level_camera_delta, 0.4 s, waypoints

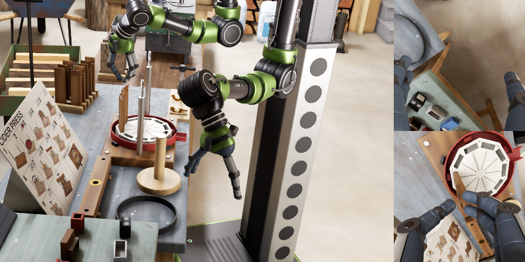R -196 669 1719, 9 99 -7, 93 -11 -35, 10, tips 0 -14 145, 12 13 146, -12 13 147. L 98 695 1129, 0 100 0, 77 0 -64, 126, tips 0 75 145, 12 -74 147, -12 -74 147. Base. Camera 905, 4 44 90, 100 -8 0

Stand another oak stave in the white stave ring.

R430484569502556500504t500498501i500502501m500501500 L500500500 B500500500
